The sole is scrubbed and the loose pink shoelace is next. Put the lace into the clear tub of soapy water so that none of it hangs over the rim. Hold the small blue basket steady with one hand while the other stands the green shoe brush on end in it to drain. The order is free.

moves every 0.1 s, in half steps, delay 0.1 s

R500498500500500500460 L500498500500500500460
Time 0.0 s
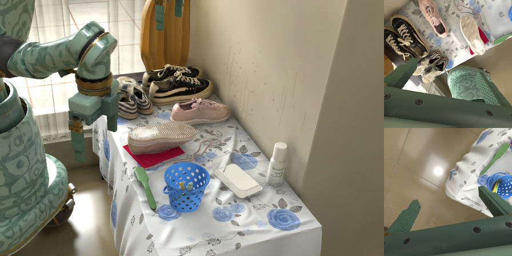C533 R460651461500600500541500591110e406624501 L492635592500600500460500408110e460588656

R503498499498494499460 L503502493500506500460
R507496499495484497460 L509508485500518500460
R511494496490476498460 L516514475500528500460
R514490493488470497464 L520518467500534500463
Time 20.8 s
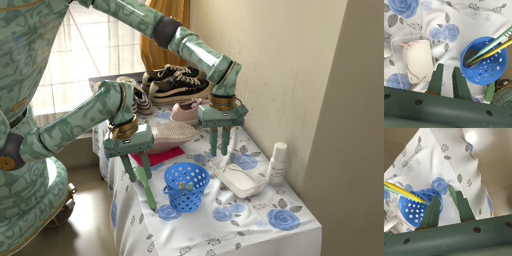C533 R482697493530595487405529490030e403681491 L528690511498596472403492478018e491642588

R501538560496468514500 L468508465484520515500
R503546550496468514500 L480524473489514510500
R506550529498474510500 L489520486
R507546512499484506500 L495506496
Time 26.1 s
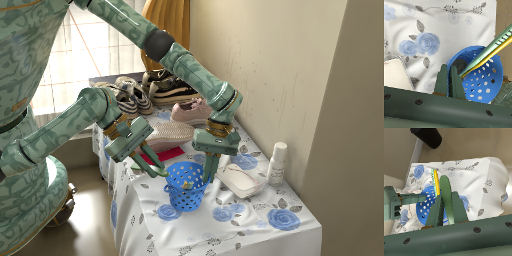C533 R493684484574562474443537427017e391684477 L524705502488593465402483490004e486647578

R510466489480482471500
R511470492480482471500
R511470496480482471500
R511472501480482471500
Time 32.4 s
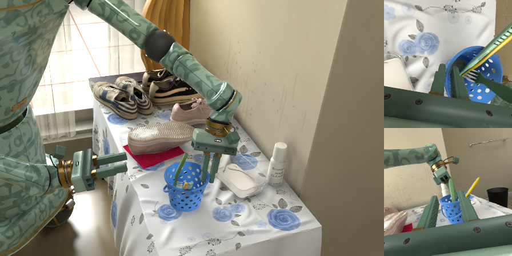C533 R472689498596476513513498401037e349682504 L524705503488593465402483490024e486648579

hold
hold
L500484504
L503464512
L506446520
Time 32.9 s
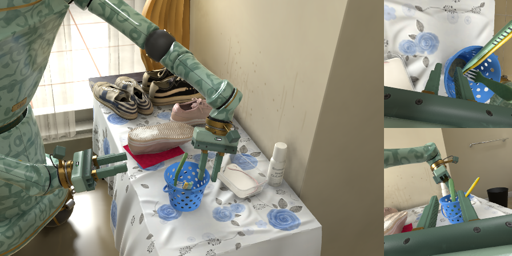C533 R472689498596476513513498401037e349682504 L524702504488593465402483490024e487647580

L507440523
L511432529
L513424535
L513420539
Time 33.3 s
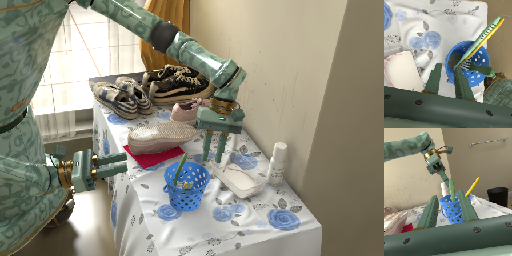C533 R472689498596476513513498401037e349683504 L526688509488593464402483490024e491642588

L511424538
L511436534
L508450526
L504468515
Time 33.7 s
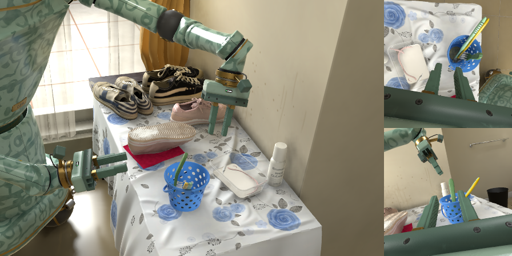C533 R472689498596476513513498401037e349682504 L528674516488593464402483490024e494637594

hold
L499496502
hold
hold
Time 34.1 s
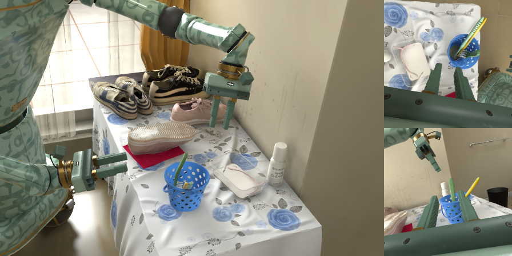C533 R472689498596476513513498401037e349683504 L529673517487593465402483490024e495636595

hold
hold
hold
hold
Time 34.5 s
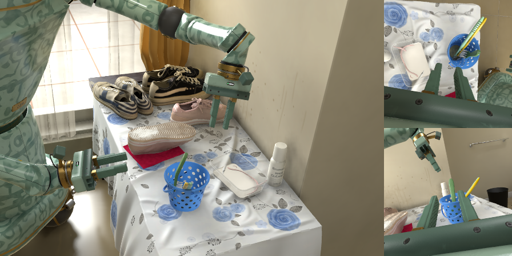C533 R472689498596476513513498401037e349682504 L529673517487593465402483490024e495636595

hold
hold
hold
hold
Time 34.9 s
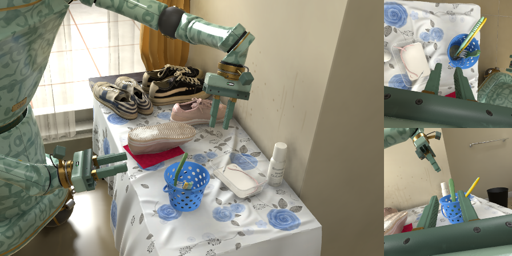C533 R472689498596476513513498401037e349682504 L529673517487593465402483490024e495636595

done
